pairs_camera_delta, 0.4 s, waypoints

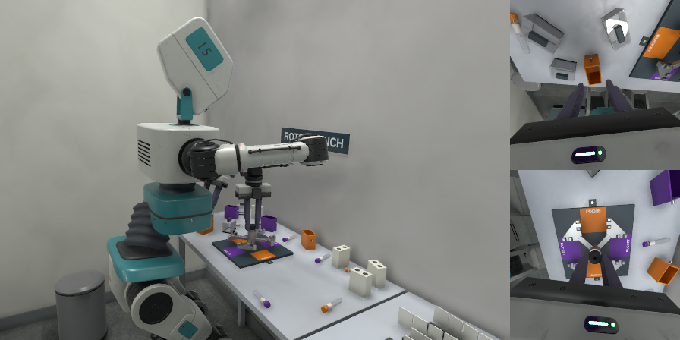R -11 218 1250, -3 98 18, 94 -3 35, 28. L -218 178 1411, -29 95 -13, 75 14 -64, 54. Base. Camera 1232, 3 -98 -18

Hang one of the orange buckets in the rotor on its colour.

R: position x=+1 y=+0 z=+0 rotation rx=-1.5 ry=+47.4 rz=+8.7 grip=-6 | L: position x=-1 y=+35 z=+7 rotation rx=-0.4 ry=-0.5 rz=-0.3 | base forward=+0 left=+0 turn_left=+0.0
